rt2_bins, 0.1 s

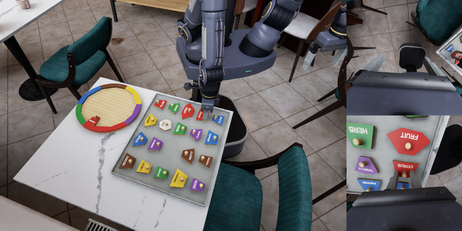R 356 -213 779, 0 0 -100, -93 36 0, 32. L 418 172 1025, 0 0 -100, 0 -100 0, 110. Base. Camera 944 -489 1532, -62 14 -77, 22 98 0

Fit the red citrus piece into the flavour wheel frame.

0 128 127 128 128 128 128 236 128 128 128 128 128 128 0 128 128 128
